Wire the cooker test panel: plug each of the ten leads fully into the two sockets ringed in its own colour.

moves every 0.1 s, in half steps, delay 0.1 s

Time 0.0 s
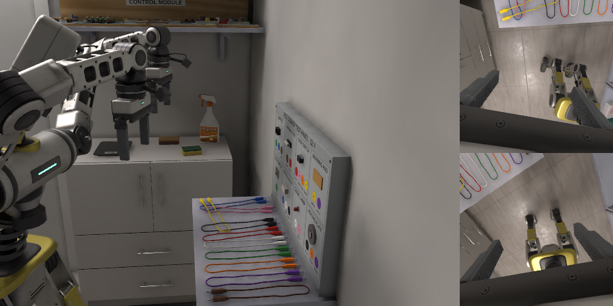C518 R444575481500600500481500402110e407533421 L447569568500600500481500402110e384535597

hold
L501500502
L500504506500498500500
L501510517497494499500
L502518527495488498500
L504526535495484498500
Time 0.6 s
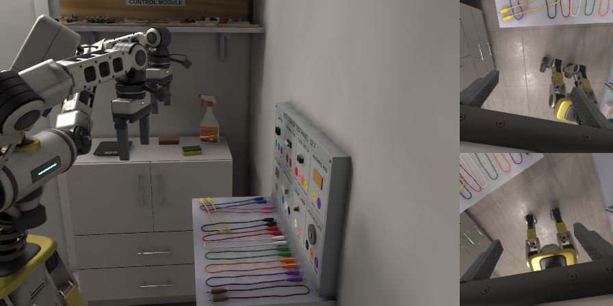C518 R444575481500600500481500402110e407533421 L447570570500600499483499401110e383536598

L503534540495482498500e495540535
L505544543493480499500e498550542
L508556546491478499500e499558544
L511566543491478499500e502566542
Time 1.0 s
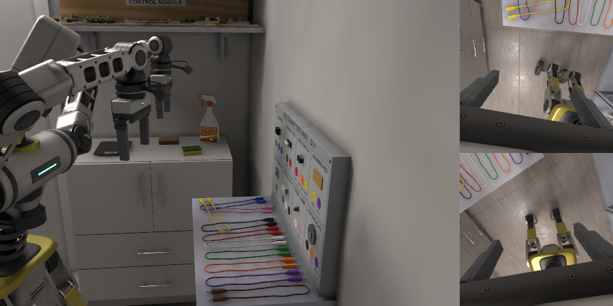C518 R444575481500600500481500402110e407533421 L448578578502600495497495400110e382545606

L514576533490480502500e509574542
L517584521490480502500e516580539
L523592508490482502500e525586535
L529596490493486503500e536590529
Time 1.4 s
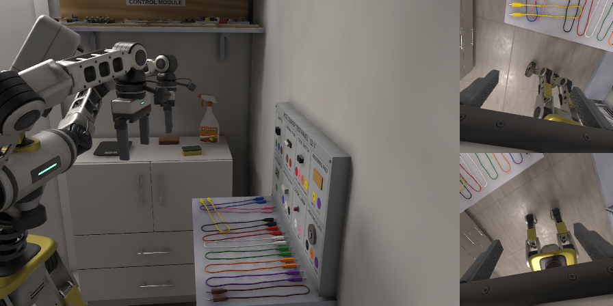C518 R444575481500600500481500402110e407533421 L451594586503599487513487402110e384561615

L534596471494490502500e549592519
L538592450496494502500e556586510
L541584431e569580500
L541574416501502497500e577578488
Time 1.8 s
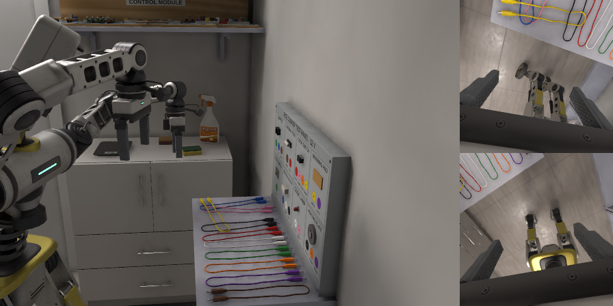C518 R444575481500600500481500402110e407533421 L458615580503598482521482404110e394580619

Re502498499 L542562403501508493500e583564477
L540550391504510490500e588550466
L537534383507512484500e592534456
L529524382508514482500e586522452
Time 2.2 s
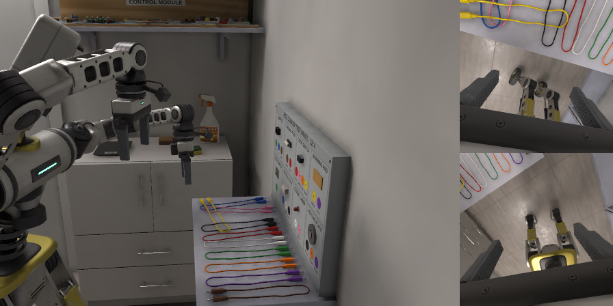C518 R444575481500600500481500402110e407533420 L467629559506599484516483403110e412595614

L522514385507516480500e583508444
L515506388508516477500e576502443
L509498395507516475500e570490439
L504494403507516475500e562480440
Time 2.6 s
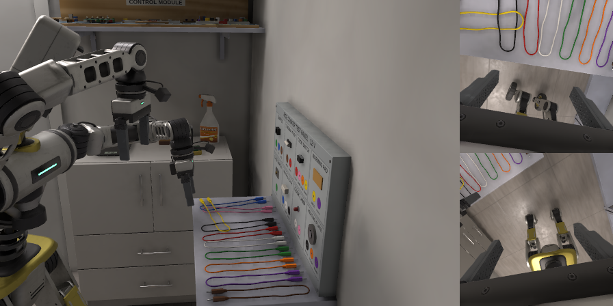C518 R444575481500600500481500402110e407533421 L472633534519597489503488401110e431598602

L501492413507514475500e555476439
L499490423505514476500e546474442
L495490435504514479500e535474453
L494492448503512481500e527476461
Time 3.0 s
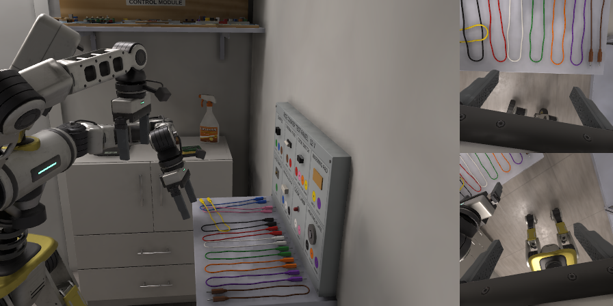C518 R444575481500600500481500402110e407533420 L473631514536593491490495401110e443593589

L494492459502510484500e520478464
L494494470504508488500e515486474
L495496478501504493500e511488478
L497498488500502496500e505492491
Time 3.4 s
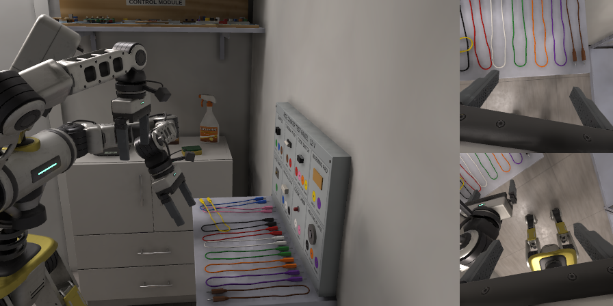C518 R444575481500600500481500402110e407533420 L471629505547588491482499402110e448588581

hold
L500500500
hold
hold
R508524484500500494460 L500500500500500500460
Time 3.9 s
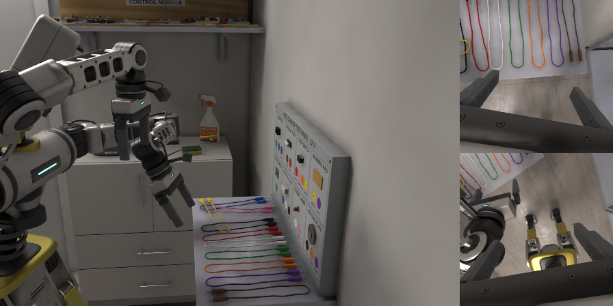C518 R444575481500600500481500402110e407533420 L471629503548587491481500402110e449587580

R519550466497500488460 L500500500500500500460
R527570450496500484460 L500500500500500500460
R530580442496500480460e491518447 L500500500500500500460
R531584440495500478460e489518446 L500500500500500500460
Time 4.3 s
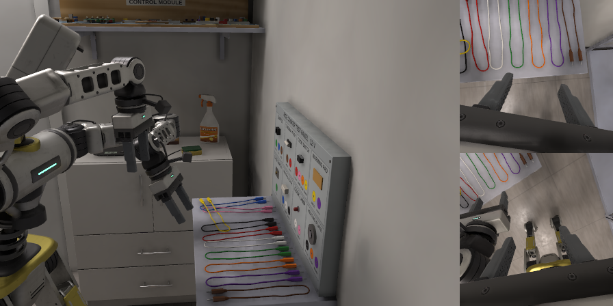C518 R447585475507600498481500402069e407536414 L471629503548587491481500402070e449587580

R531584440495500478481e492522449 L500498500500500500479
R532584441496500480500e494524453
R532584441496500480500e495526457
R530584440495500478500e497528460
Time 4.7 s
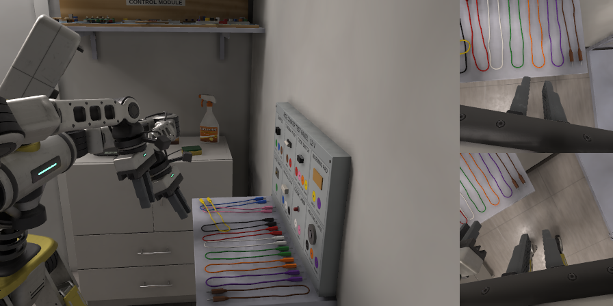C518 R455604462523597495481500402020e406541403 L471629503548587491481500402020e449587580

R530584440495500478500e498530464
R532582441495500478500e502532467
R530580442496500480500e503534471
R525568451497498482500e505532474
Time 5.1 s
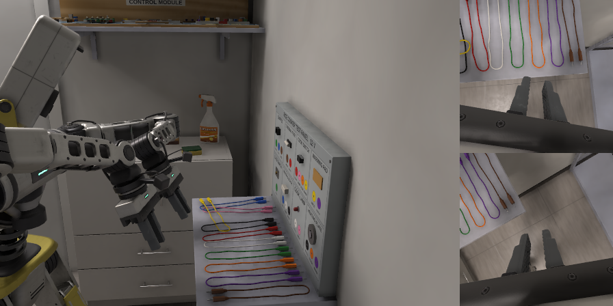C518 R461622449539592492481500402020e405547395 L471629503548587491481500402020e449587580

R519552462497498486500e505536476
R511528478499500492500e504526483 L500502500
Re501512493
hold
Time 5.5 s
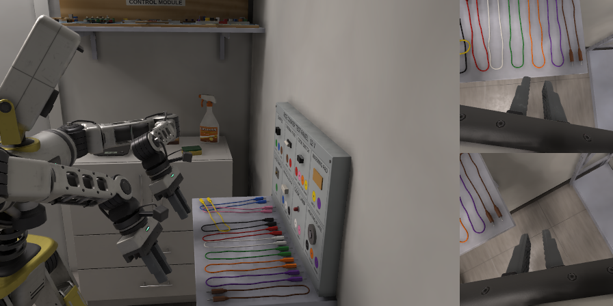C518 R465634440548587491481500402020e406554389 L471629503548587491481500402020e449587580

R501500502
hold
B500500506
B500500516
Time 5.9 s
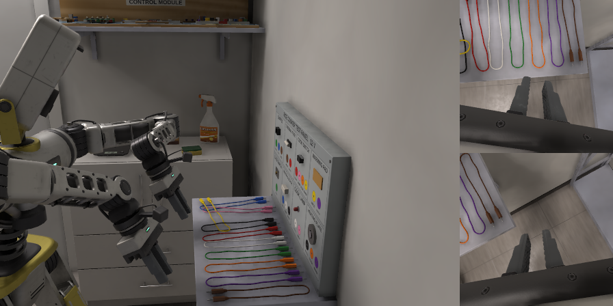C518 R466634440548587491481500402020e406555389 L471629503548587491481500402020e449587580

B500500527
B500500538
B500500548
R501500502 L499500503 B500500556
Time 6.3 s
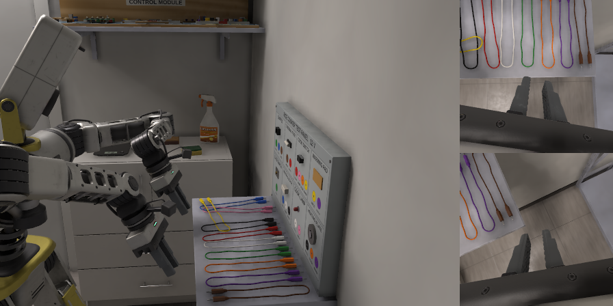C518 R469634449549587495489500401020e414555393 L470629512549587494489500401020e442587587

B500500563
B500500570
B500500574
B500500577
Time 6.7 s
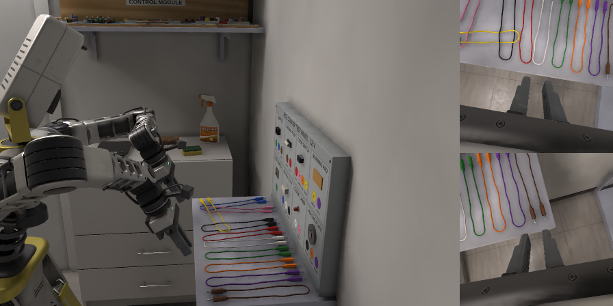C518 R476634470549587504508500400020e433555406 L465629532549587504508500400020e423587601

B500500578
B500500577
B500500575
B500500571
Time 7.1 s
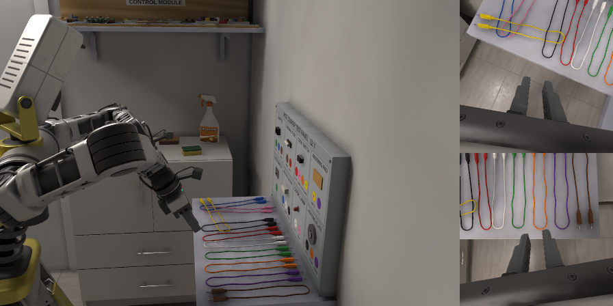C518 R478634499546587515531500405020e451555425 L453629556547587515531500405020e396587613

B500500565
B500500558
B500500550
B500500541
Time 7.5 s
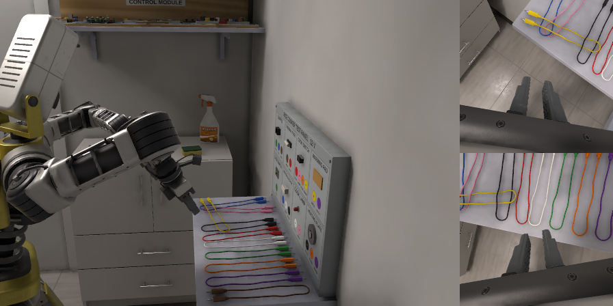C518 R475634522542587524549500413020e463555445 L438629574543587524549500413020e371587618

B500500530
L502500499 B500500519
R501500497 B500500508
L502500499 B506500501
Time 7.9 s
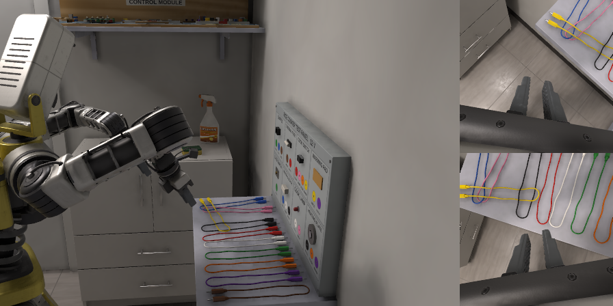C518 R472634534540587528558500418020e468555456 L430629581540587528558500418020e359587618

B517500500
B531500501
B542500502
B551500502
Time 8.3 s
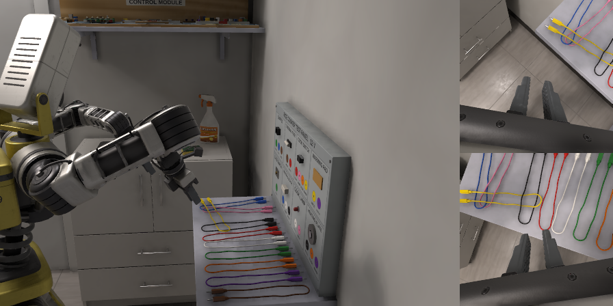C518 R477634537540587529558500419020e473555460 L435629585540587529558500419020e364587622

L502500499 B558500502
B562500502
B562500502
B560500502
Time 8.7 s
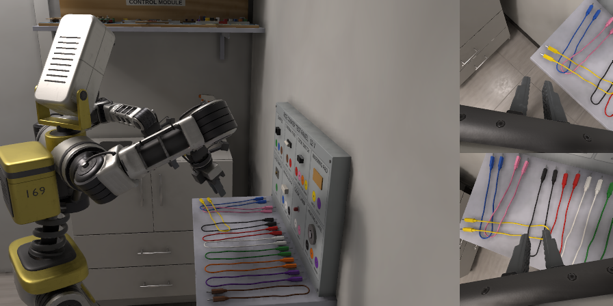C518 R497634553539587529559500419020e494555474 L455629600540587529558500419020e384587636

B555500502
B547500502
B536500501
B524500501
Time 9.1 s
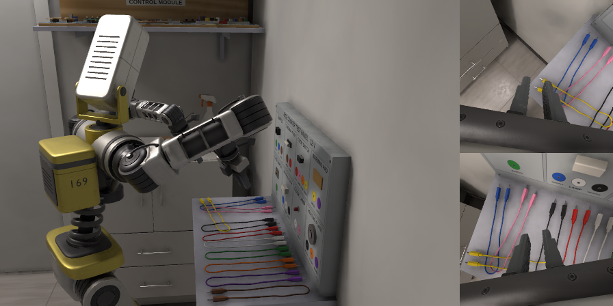C518 R517634568539587529559500419020e514555489 L475629615540587529559500419020e403587650

B511500500
B502500496
B499500487
B500500476
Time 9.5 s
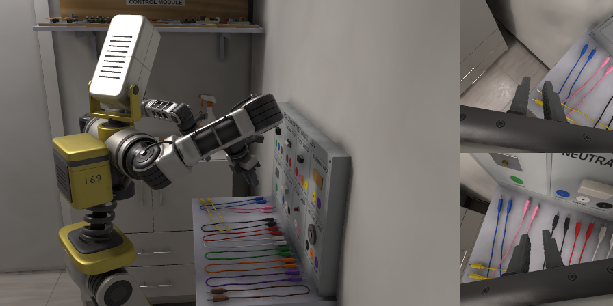C518 R522634571539587529559500419020e519555493 L480629618540587529559500419020e408587654

R502500499 B500500464
L502500499 B500500454
R501500497 B501500445
R501500497 B501500437
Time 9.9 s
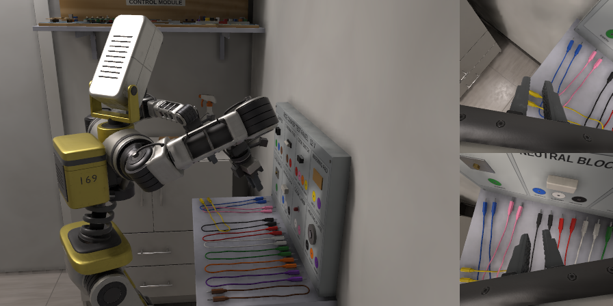C518 R525634559542587525550500414020e514555482 L488629610543587524550500413020e421587654

B500500431
L501500497 B500500426
B500500423
B500500423
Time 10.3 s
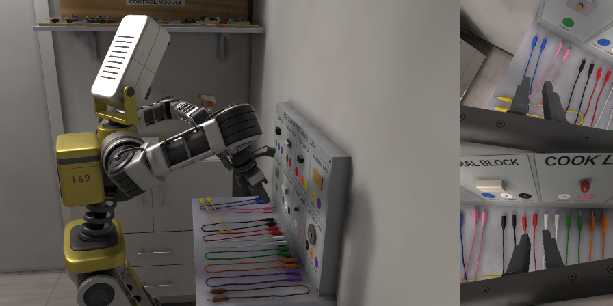C518 R529634535546587516531500405020e502555461 L503629592547587515531500405020e447587649

B500500424
B500501427
B500500431
B500500438
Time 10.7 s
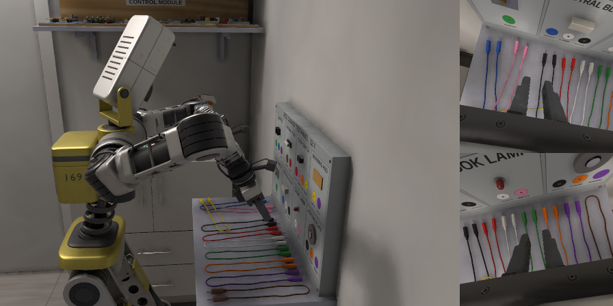C518 R527634507549587505509500400020e484555442 L515629569549587504508500400020e473587637

B500500445
L501500502 B500500454
B500500464
B500500476
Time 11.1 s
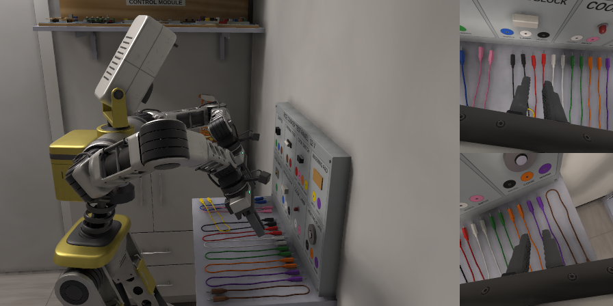C518 R521634487549587496491500400020e467555431 L520629550549587496491500400020e490587625

R501500502 L499500503 B500500487
R502500504
hold
hold
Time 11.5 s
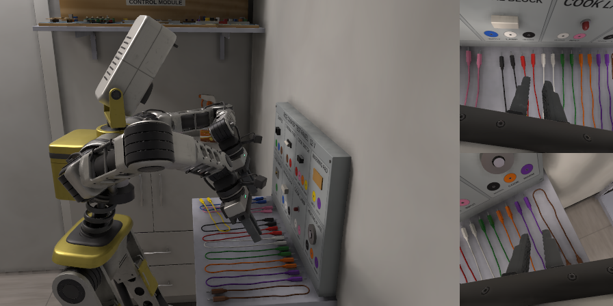C518 R519634482548587494487500401020e463555428 L521629545549587493486500401020e495587621

hold
R513514501499496498500 L510516483499496498500
R529528501500492496500e517532495 L522534463500492496500
R541540500500488496500e522550491 L530550447500490496500
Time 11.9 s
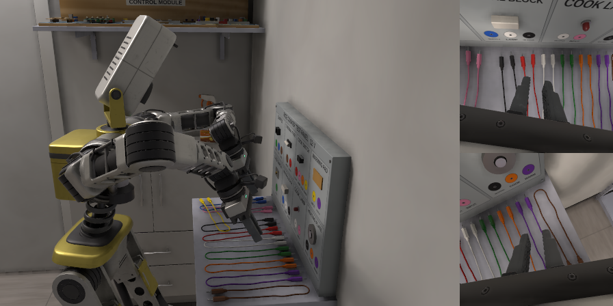C518 R520635483549587494488500401020e464555429 L522630544549587494488500401020e495588620

R548546500500486496500 L534556436500488496500
R548548502500486494500 L537558433500486494500
R549548504499484492500 L537560433500486494500
R550550501500484494500e522554502 L537562433500486494500
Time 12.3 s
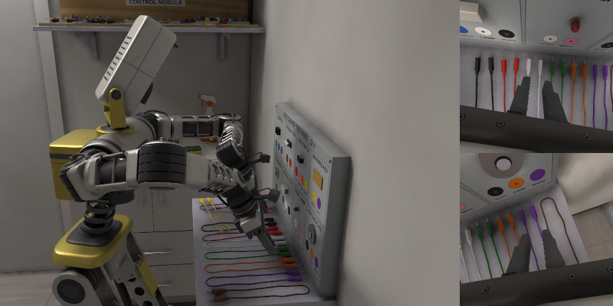C518 R530645483552585499497500400020e469565428 L529642531553585499497500400020e502594604

R548548502501486493500e519560499 L536558435500486494500
R541540500501490493500 L530548447500488494500
R531530502500490496500 L523536460500492494500
R516516502 L512520478498496496500
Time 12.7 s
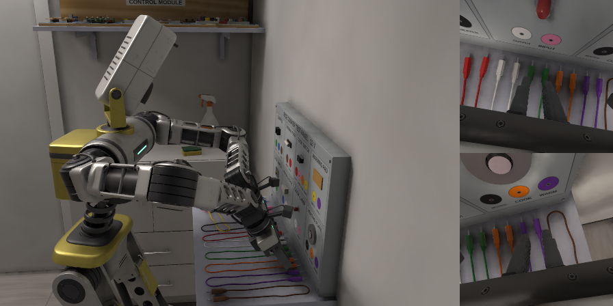C518 R540655483556582504507500400020e473575429 L537654518556583505507501400020e504601587

hold
hold
hold
R510520498
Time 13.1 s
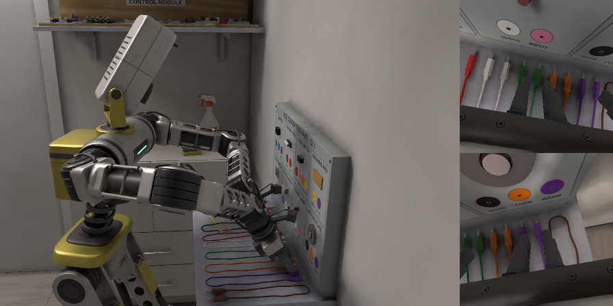C518 R542657484557582506510500401020e474577430 L538657515557582505509500400020e503603583

R518542497500502500500
R517548499
R512536502
R504520500
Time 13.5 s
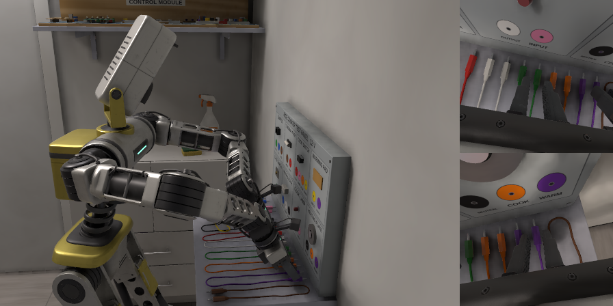C518 R545664483557582505509500400020e476582432 L539657515557582505509500400020e503603584

hold
hold
R500504500500500500480
hold
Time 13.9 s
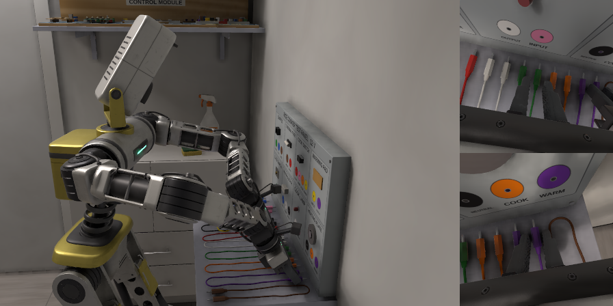C518 R546666483557582505509500400020e477583432 L538657515557582505509500400020e503603584

hold
hold
R499500498
R493484492 L501500493
R486466482 L503500481
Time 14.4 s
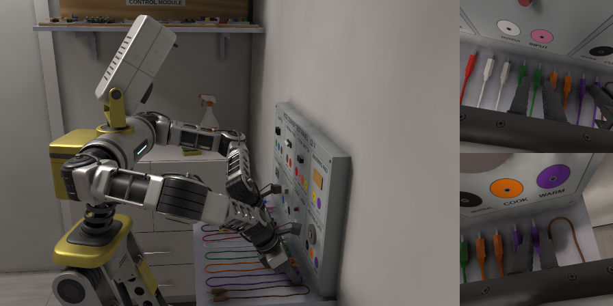C518 R546666483557582505509500400012e477583432 L539657515557582505509500400020e503603584

R483458459e465486458 L504500457
R482462436e450490442 L507500437e496498437
R483464421 L509500423501498502500e490496422
R483464421 L509500423e484498418
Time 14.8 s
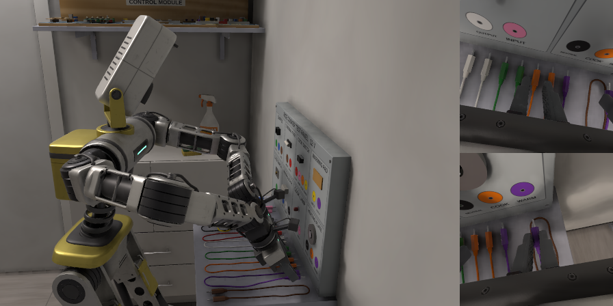C518 R542658472557582505509500400012e469580423 L540657504557582505509500400020e503603575

R485470433e447494455 L508498434e483500431
R490478450e455510464 L506500450e483502449
R495488472 L504500472e490500471
hold
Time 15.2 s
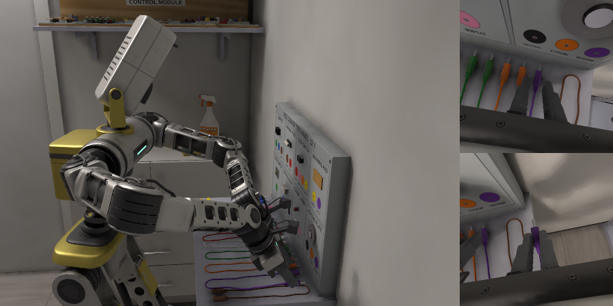C518 R539652459557582505509500400012e458579414 L541657491556582506510500401020e499603559

hold
hold
L512522504
L522542506499502498500
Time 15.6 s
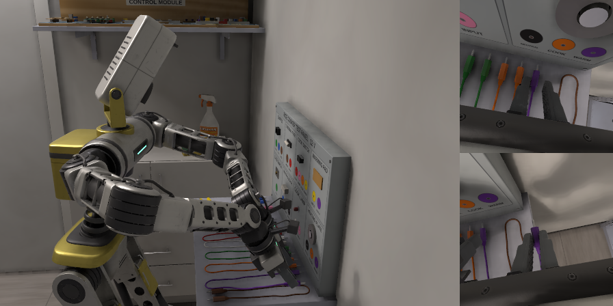C518 R539651459557582505509500400012e457579413 L542657491557582506510500400020e499603558

L521546504
L514538503
L506522500
hold
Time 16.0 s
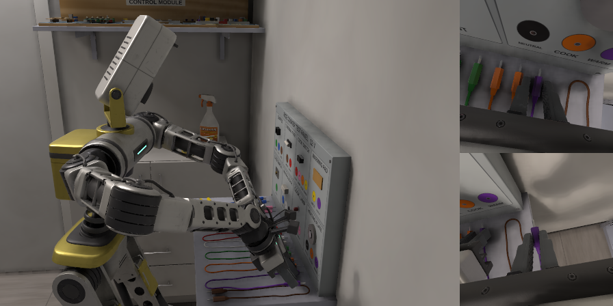C518 R539651459557582505509500400012e457579413 L546666492557582505509500400020e498608558

hold
hold
L498502501500500500480
hold
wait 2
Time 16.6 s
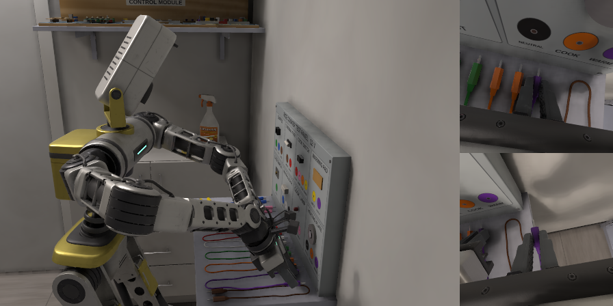C518 R539651459557582505509500400012e457579413 L546667492558581505509500400011e498608558

L493488499
L481466497
R497496499 L468442496e510468509
R496492500502500499500 L452428494498500501500e512462508
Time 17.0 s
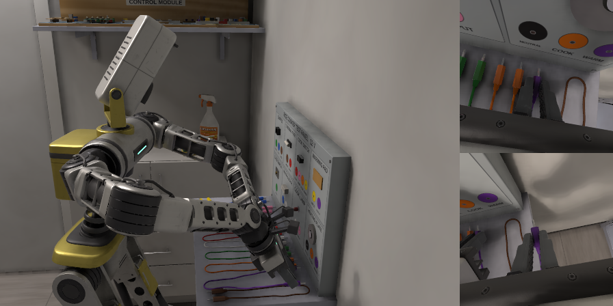C518 R539651459557582505509500400012e457579413 L543662492557582505509500400011e498607559

R487476499509500501500 L448422493494500500500e512464513
R475452497516500502500 L450418494489500500500e511464517
R471444503520500502500 L464416495482500499500
R480456515525500503500 L481416495480500498500
